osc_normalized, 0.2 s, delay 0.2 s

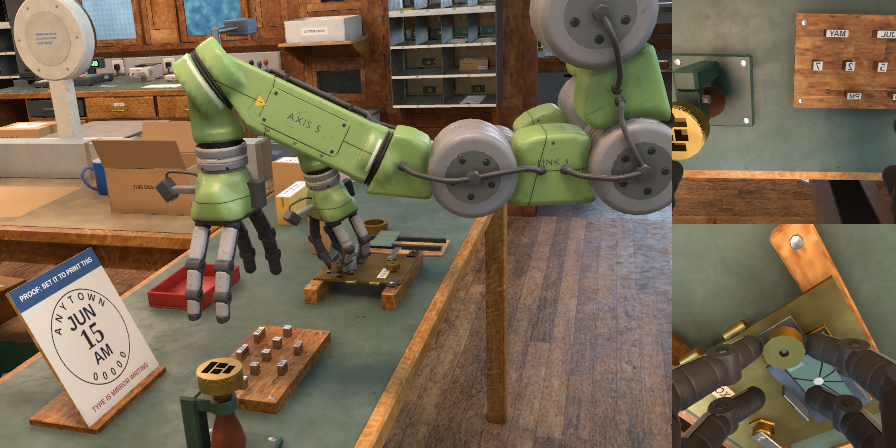R 495 -137 63, -12 -19 -97, 85 -52 0, 25, tips 18 -20 147, 18 21 147, -18 21 146, -18 -20 147. L 483 285 185, 0 0 -100, 0 -100 0, 126, tips 18 74 147, 18 -74 147, -18 -74 147, -18 74 147. Base. Camera 54 1066 535, 34 -89 -30, -94 -33 -7

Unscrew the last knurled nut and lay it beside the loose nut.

[0.042, -0.006, 0.003, 0.001, 0.002, 0.663, 0.92, 0.000, 0.053, -0.023, 0.000, -0.086, -0.037, 0.000, -0.085, -0.035, 0.000, 0.086, -0.037, 0.000, 0.000, 0.000, 0.000, 0.000, 0.000, -1.00, 0.000, 0.000, 0.000, 0.000, 0.000, 0.000, 0.000, 0.000, 0.000, 0.000, 0.000, 0.000, 0.000, 0.000, 0.000]
